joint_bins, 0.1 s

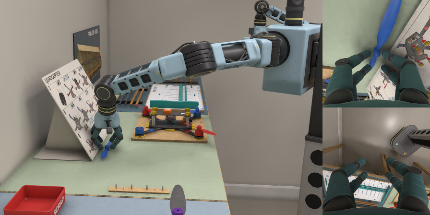R joints 119 98 -92 120 -79 115 70, 326 -422 255, 0 0 -100, -70 71 0, 42, tips 19 -29 131, 19 29 131, -19 29 131, -19 -29 131. L joints 91 72 -115 64 -60 58 26, 510 509 22, 23 -24 -94, 71 70 -1, 23, tips 18 19 131, 19 -19 131, -19 -19 131, -19 19 131. Torso joints 720. Base. Camera -367 1554 509, 51 -82 -26, -84 -54 2

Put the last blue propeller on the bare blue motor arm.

128 128 128 128 128 128 128 96 128 128 128 128 128 128 128 128 128 128 128 128 128 128 128 128 128 128 128 34 128 128 128 128 128 128 128 128 128 128 128 128 128 128 128 128
